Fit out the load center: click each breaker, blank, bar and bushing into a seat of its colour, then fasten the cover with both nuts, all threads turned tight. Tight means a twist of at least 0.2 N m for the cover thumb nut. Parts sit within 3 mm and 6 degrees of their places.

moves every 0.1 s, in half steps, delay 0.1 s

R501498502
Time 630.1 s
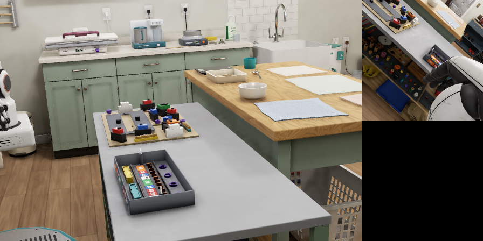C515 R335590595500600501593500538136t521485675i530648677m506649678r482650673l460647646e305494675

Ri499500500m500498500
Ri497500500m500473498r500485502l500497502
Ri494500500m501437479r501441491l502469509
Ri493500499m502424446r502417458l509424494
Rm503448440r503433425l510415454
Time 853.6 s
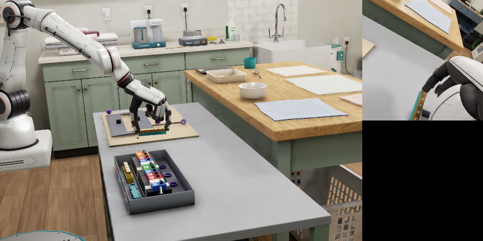C515 R465614651498600509600502503058t521514677i522622678m509564589r486561579l469559572e350509682

R484500400502554501500
R482500400502556501500
R482500400502556501500
R482500398502556499500
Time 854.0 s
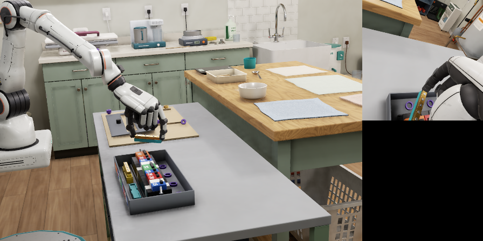C515 R462614630502599514592503462058t521514677i522622678m509564589r486561579l469559572e349509680

R484498398502556499500
R483500396502556499500
R482500391501556498500
R480500389501554498500
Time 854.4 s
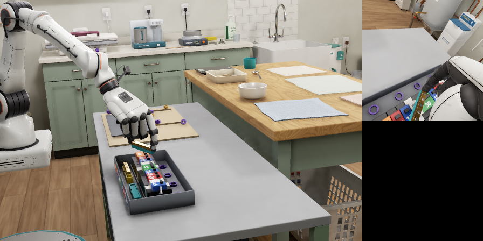C515 R460614607510598517568505427058t521514677i522622678m509564589r486561579l469559572e351511675

R480502385501552498500
R480512391499546498500
R483524404499540498500t502516499
R490544439498526499500
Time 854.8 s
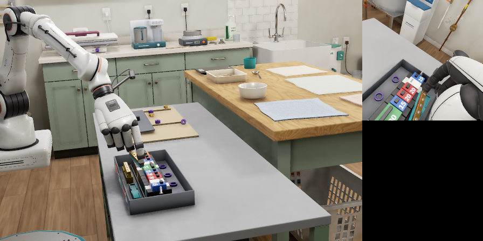C515 R456615583518597514536506407058t521514677i522622678m509564589r486561579l469559572e356515667

R494558467496512501500
R497556489496504501500
R498544499
R498524501
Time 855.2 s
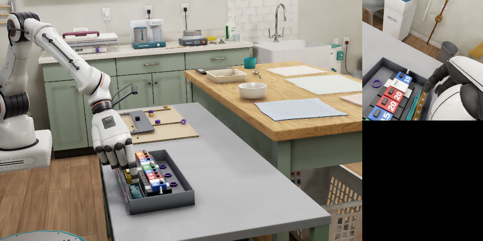C515 R455625573520597512525506403058t522514677i522622678m509564589r486561579l469559572e360520661

R499508502
hold
hold
hold
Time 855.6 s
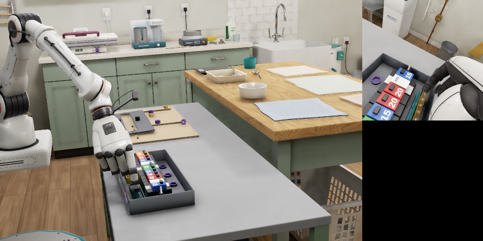C515 R455629573520597511524505403058t522514677i522622678m509564589r486561579l469559572e361520661

hold
R499496504
hold
hold
R498498501
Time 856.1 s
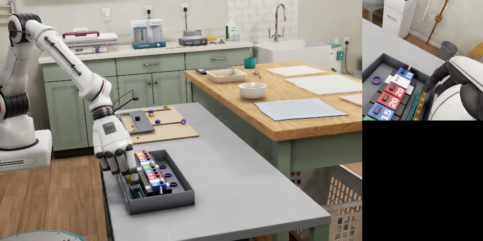C515 R455629573520597511525505403058t522514677i522622678m509564589r486561579l469559572e361520661

hold
R498500501
R498506501
R498514501502498499500
R498514501
R498510499
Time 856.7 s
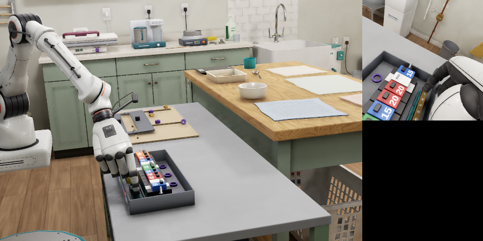C515 R455631573520597512525506403058t522514677i522622678m509564589r486561579l469559572e362521660

R499502498
R499498496
R499498498498500499500
R499500502494502498500
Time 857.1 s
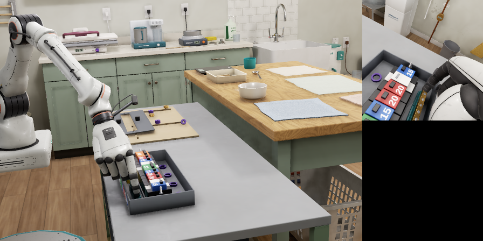C515 R455632572521597512525506403058t523514677i522621678m509564589r486561579l469559572e362522659

R499498504494502498500
R497498503494500498500
R495500503
R493498502498500501500
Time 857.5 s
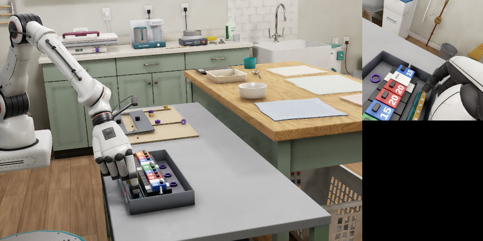C515 R455632573522597508525502403058t523514677i522621678m509564589r486561579l469559572e362521660

R499498504497500512500t499517499
R505500505494500521500
R511500507493500527500
R511502507493500527500
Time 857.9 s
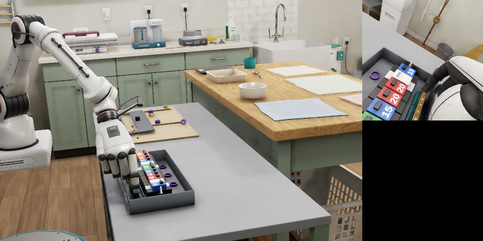C515 R455633573512599505525502403058t523514677i522621678m509564589r486561579l469559572e364522661

R507500504495500517500
hold
R498496501500500500500
hold
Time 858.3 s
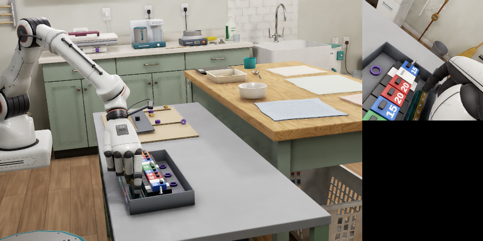C515 R456633573501600502524502403058t522514677i522622678m509564589r486561579l469559572e369525660

hold
R498498501
R498502501
R498510501
R498518501
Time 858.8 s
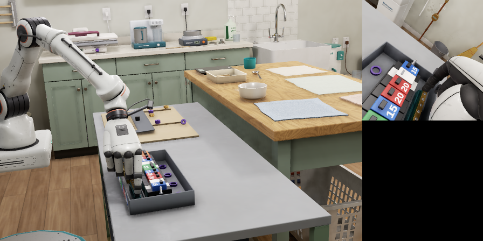C515 R456633573502600502525502403058t522514677i522622678m509564589r486561579l469559572e369525660

R498526501
R497532503
hold
hold
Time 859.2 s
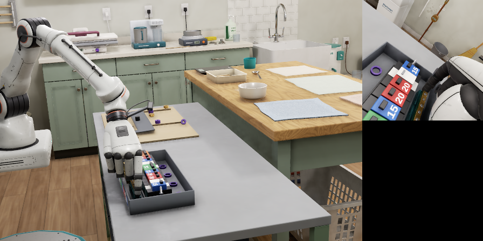C515 R456634573502600501525501403058t521513677i521621677m509564589r486561579l469559572e369525660

R495514503
R495502503
R497494503
R497490503
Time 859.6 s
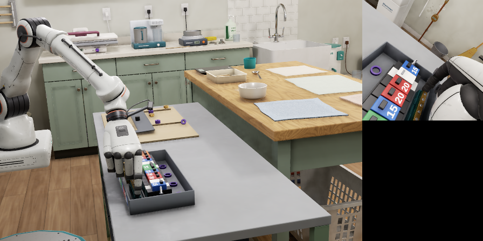C515 R456634573502600502525501403058t522513677i522621677m509564589r486561579l469559572e369525660

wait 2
R498494501
R498498501t500512499i500488500
Rt500504500i500496500
Rt500499500i500501500
Rt500499500i500501500
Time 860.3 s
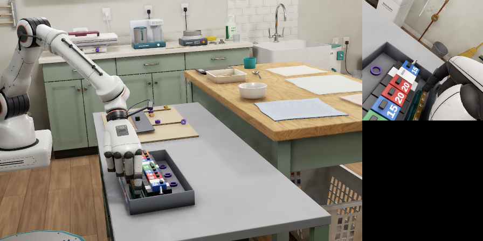C515 R456634573502600502525501403059t522513677i522622678m509564589r486561579l469559572e369525660

Rt500498500i500502500
Rt500498500i500502500
Rt500494500i500505500m500499502r500499502l500499502
Rt500493500i500505500m500499508
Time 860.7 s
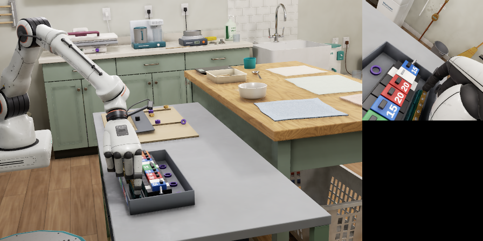C515 R456634573501600502525502403063t522511677i522625678m509564589r486561579l469559572e369525660

Rt499495500i500503501m500497511r500497508l501497507
Rm500498510r500498506l501498505
Ri500499500m500500507l502497505
Rm500501505r500500503l501499506
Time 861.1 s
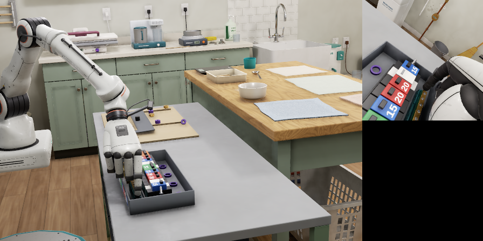C515 R456634573501600503524502403069t521505677i521629678m509561601r486558587l469556578e369525660

hold
Rr500500503l500501504
Rr500500503
R499494502t500502500i500496500r500499504
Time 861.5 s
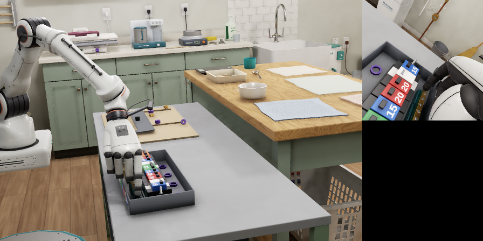C515 R456634573501600503525502403069t521504677i522628678m509562605r486558590l470555584e369525660

R499472502t500507500i500491500
R498444508t500511500i500487500
R492424529500498500500t500511500i500487500
R487424555t500510500i500488500
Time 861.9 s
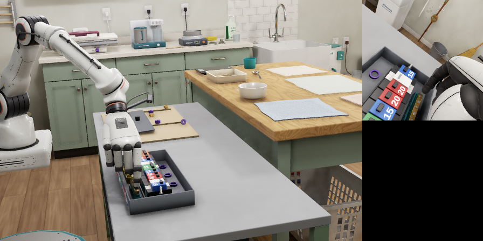C515 R456626574502600502525502403055t521513677i522617678m509562605r486557594l470556585e367523662

R480450588500496500500t500510500i500488500
R474480617499492502500t500509500i500488500
R470498626501490502500t500510500i500490500
R471500631502490501500t500510500i500496500
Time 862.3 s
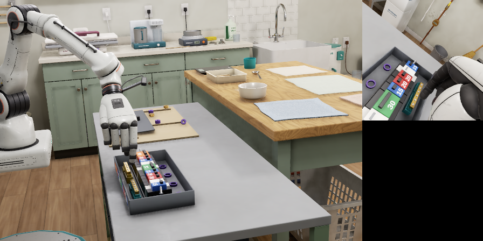C515 R451617594502600501529501404035t521525677i522602678m509562605r486557594l470556585e357514673

R471500631502490501500t500500499
R471502631503490503500t500504499i500493499m500500499r500500498l501500498
R471502631503490503500t500504500i500498500m500500501r500501500l501500500
R471502631503488503500t500505500i500497500m500500499r500501500l500500499
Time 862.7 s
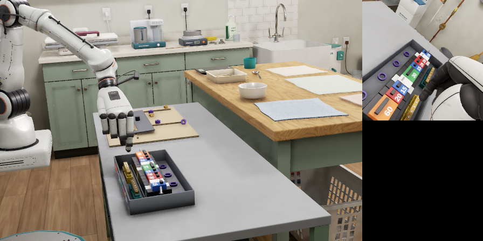C515 R446617618502600501535500406028t521530676i522598678m509562605r486557593l470556584e344507686

R471504631503488503500t500500501i499502500m500500501r500500501l500500501
R472506627503488503500t500501500i500499500
R471508631503486503500t500507499i500493499m500500498r500500498l500500499
R471508631503486503500t500502500i500501500m500500501r499500500l501500500
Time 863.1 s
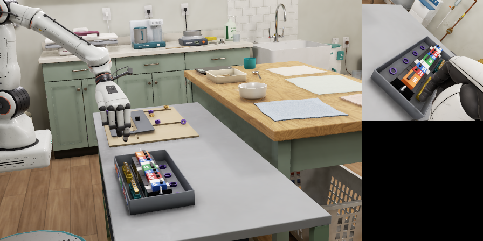C515 R439618649502600500543499410023t522535677i522596678m509562605r486557594l470556585e331505694

R471508629506486502500m500500501r500500501
R471508629506486502500l500500501
R471510631503486503500
R470510633503486503500
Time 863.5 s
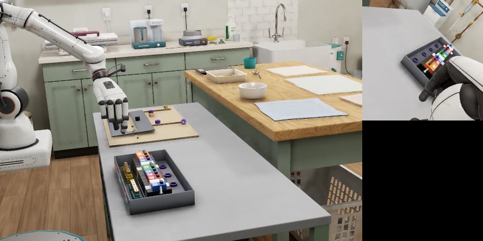C515 R432619677502600500552499415022t521536677i522597678m509562606r486557594l470556585e321505695

R471508631505486504500
R472508627505486504500
R471510629505486504500
R472510627505486504500
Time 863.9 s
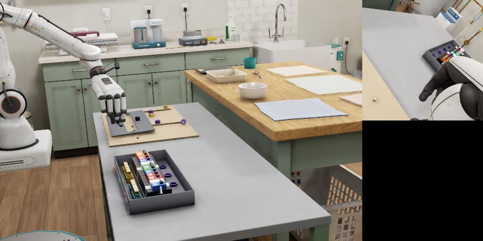C515 R426621705502600499560498420022t521536677i522597678m509562606r486557594l469556585e319505693

R471510629503484503500
R469508628503486503500
R469508628505486504500
R472508627505486504500
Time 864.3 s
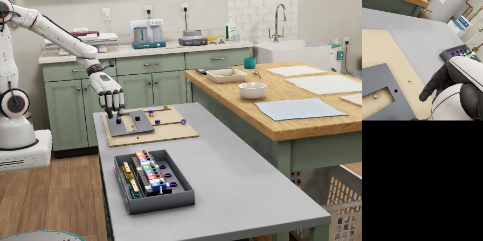C515 R420622732502600499568498426022t521536677i522597678m509562606r486557594l469556585e325505696

R472508627503486503500
R472508627503486503500
R472510627503488503500
R470508626503488503500
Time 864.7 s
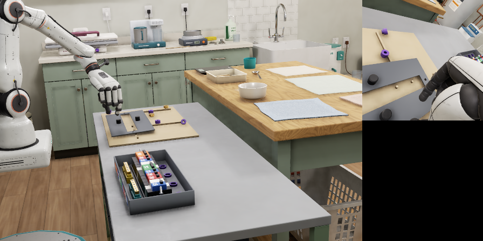C515 R413624760501600499574498433022t521536677i522597678m509562606r486557594l469556585e333506706

R470508626503488503500
R472508625503488503500
R471508629503488503500
R472508627504490501500
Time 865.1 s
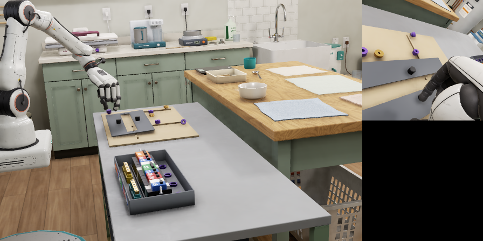C515 R407625787501600499580499439022t521536677i522597678m509562606r486557594l469556585e338509721

R472506617504492501500
R475506607504492501500
R479508594502492501500
R481512576502494501500
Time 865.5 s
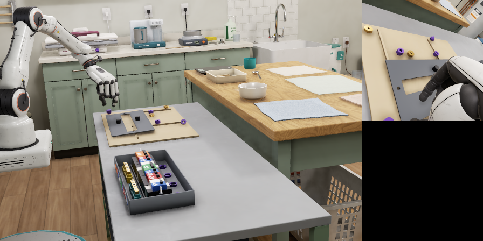C515 R402626812501600499583499444022t521536677i522597678m509562606r486557594l469556585e340517737

R488516553504496501500
R492518535
R496512515502498501500
R499504504
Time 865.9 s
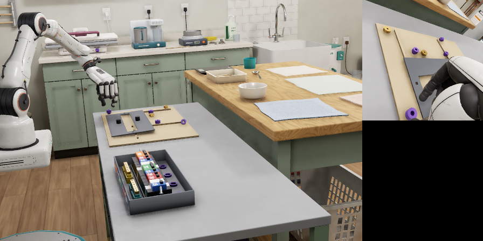C515 R399630823500600499584499446022t521536677i522597678m509562606r486557594l469556585e341523747

hold
hold
hold
hold
R499498496
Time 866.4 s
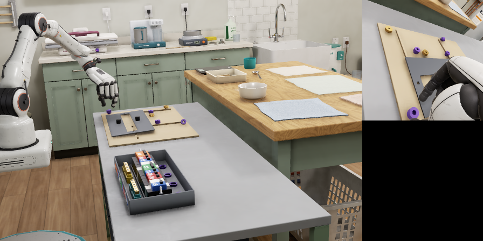C515 R399630823500600500584500446022t521536677i522597678m509562606r486557594l469556585e341523747

hold
hold
R501498498
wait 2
R499510496
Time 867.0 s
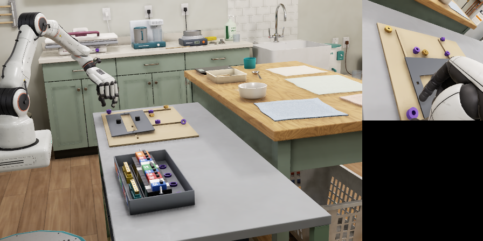C515 R399630823500600500584500446022t521536677i522597678m509562606r486557594l469556585e341523747

R499522496502500501500
R499526496
R499524496
R499520498
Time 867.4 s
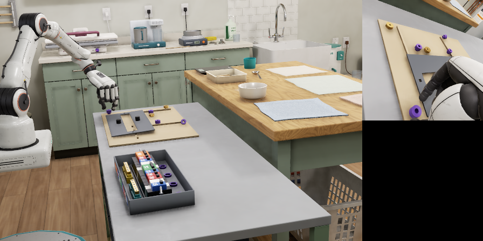C515 R399635822500600500584500446022t521536677i522597678m509562606r486557594l469556585e341523747

R501514498
R501506498
hold
hold
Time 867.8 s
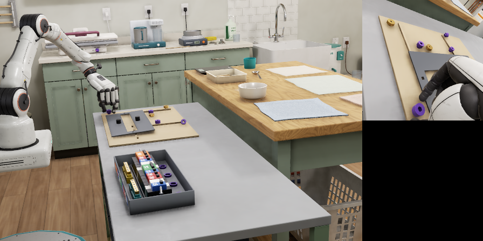C515 R399638822500600500584500446022t521536677i522597678m509562606r486557594l469556585e342524749

Rt500504500i499498500
Rt500506500i499496500
Rt500506500
Rt500505500i500495500
Rt500504500i500495500
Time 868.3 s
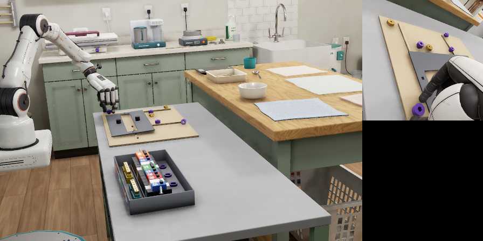C515 R399638822500600500584500446015t522542677i521594678m509562605r486557594l469556585e342524749

Rt500504500i501495500
Rt500505500i501495500
Rt499505500i500495500
Rt500502499i500498499
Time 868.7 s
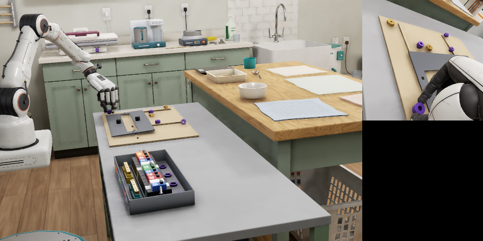C515 R399638822500600500584500446008t522546677i522589678m509562605r486557594l469556585e342524749

Rt501507497i501493497m500500497r500500497l501500498
Rt502513496i502488496m500499495r500500496l501501496
Rt502515495i502487496m500500495r500500496
Rt502514496m500500495r500500496l501501496
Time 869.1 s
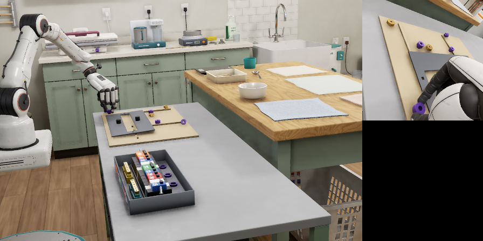C515 R399638822500600500584500446005t521548676i522587677m509561602r486557591l470556582e342524749

Rm500500495r500500496l501501497
Rm500500496r500500496l501501497
Rm500500496r499501496l500501497
Rm500500496r499501496l500500497
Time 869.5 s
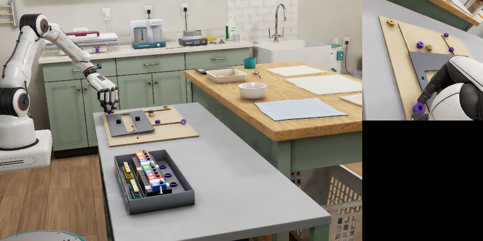C515 R399638822500600500584500446005t521548676i522588677m509562596r486557586l470558578e342524749

R499494498m500500496r500501496l500501497
R502474492m500501496r500501497l500501497
R505452481
R517446451501504502500m500502498r499502498l500501498
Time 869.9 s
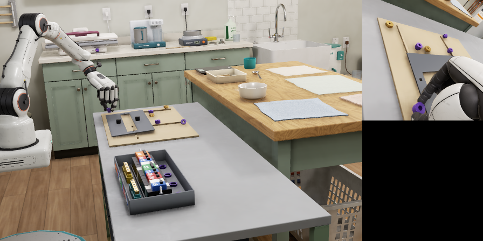C515 R400634821500600501584500446005t521548676i522588677m510562591r486558581l469559574e342523747

R530454419501508502500
R541466393501510502500
R545478382499510502500r500502499
R546484376499512502500
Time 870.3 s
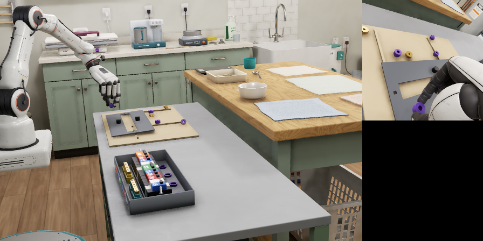C515 R407626803498600502581503442006t521548676i522588677m510564589r486560580l469560572e341515734

R546484376501514502500
R549486374501514502500
R548490378499514502500
R547492374499516502500
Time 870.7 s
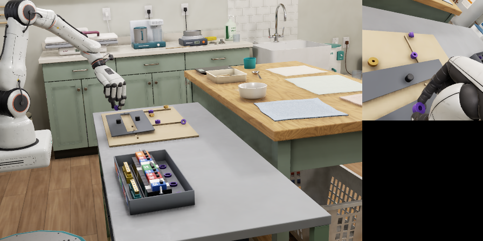C515 R417623777496600505575506435006t521548676i522588677m510564589r486561579l469560572e340509718

R546492376499516502500
R549492374499516502500
R549492372500516500500
R546492376500516500500
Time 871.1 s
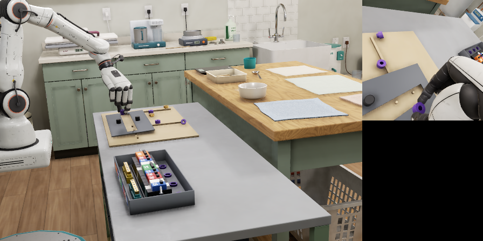C515 R427622750494600507567510426006t521548676i522588677m510564589r486561579l469560572e338506707

R547494374500518500500
R548494376500518500500
R547494374499518502500
R546492376501516502500
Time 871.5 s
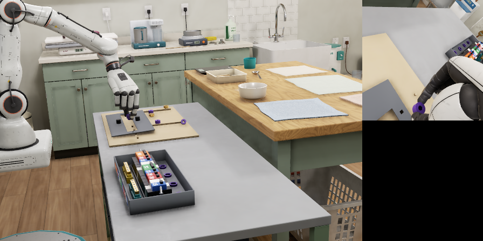C515 R438620724493599511557513419006t521548676i522588677m510564589r486561579l469560572e336506701

R548492376500516500500
R548492376500516500500
R547494374500516500500
R546494376500516500500
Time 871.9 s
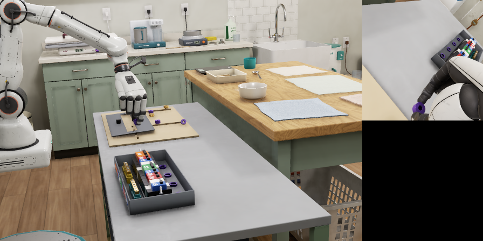C515 R448619697492599515547517413006t521548676i522588677m510564589r486561579l469560572e340506698

R547494374500516500500t503513496
R549494374500516500500
R546494376501516498500
R546494378501514498500
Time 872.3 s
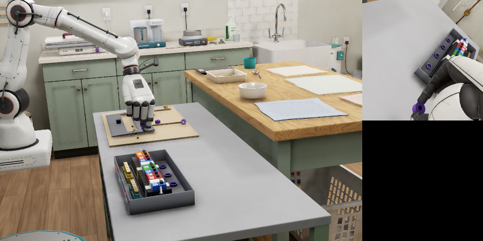C515 R458618670493598518537520409006t522548676i522588677m510564589r486561579l469560572e350508694

R546494376500512500500
R548494376500512500500
R546498376499512498500
R539518395499510498500
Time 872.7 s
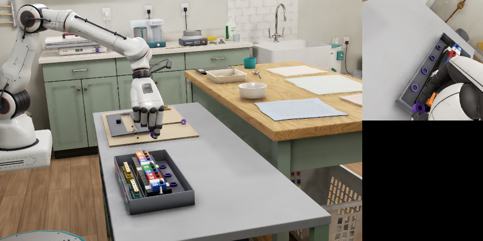C515 R469617644494598521528522407006t522548676i522588677m510564589r486561579l469560572e362514686

R532542413499508498500
R520562449
R507568481
R500560500
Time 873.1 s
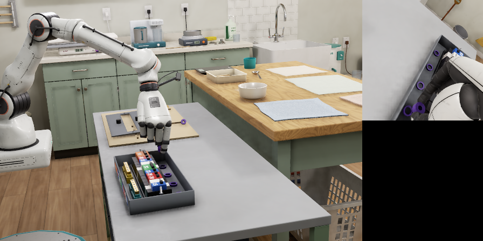C515 R475626628495597522524523406006t522548676i522588677m510564589r486561579l469560572e373521678

R499544502
R499522504
hold
R499498502
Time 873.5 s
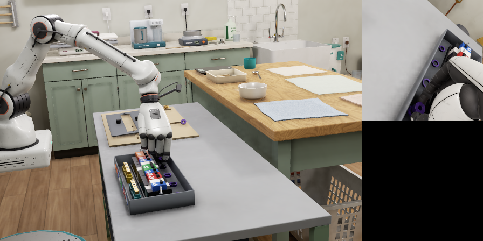C515 R475635629495598521524522405006t522548676i522588677m510564589r486561579l469560572e376523677

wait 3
R498498501
R497498503
hold
hold
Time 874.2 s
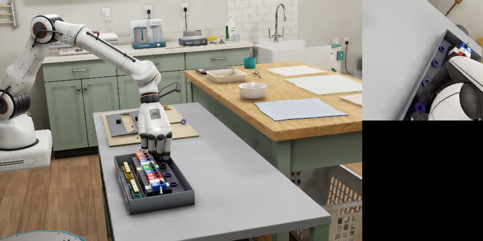C515 R475635629496598521524521405006t522548676i522588677m510564589r486561579l469560572e376523677

hold
R496502501
R496506501502500501500
R496510499
R496510499
